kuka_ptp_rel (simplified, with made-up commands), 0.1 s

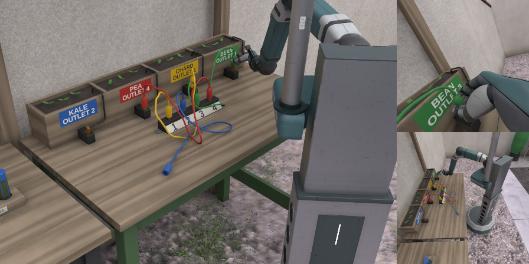R joints -22 72 87 -51 75, 715 305 941, 45 81 -38, 88 -48 2, 15, tips 17 31 124, 23 62 126, 3 60 125. Torso joints 767. Base. Camera -1223 365 1783, 85 4 -53, 6 -100 1

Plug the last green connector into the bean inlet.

GRIP(0.7)
SET_thumb({thumb_x 1.4, thumb_y 3.7, thumb_z -2.7})
SET_index({index_x -0.7, index_y -3.0, index_z -1.7})
SET_middle({middle_x 0.0, middle_y -0.9, middle_z -1.2})
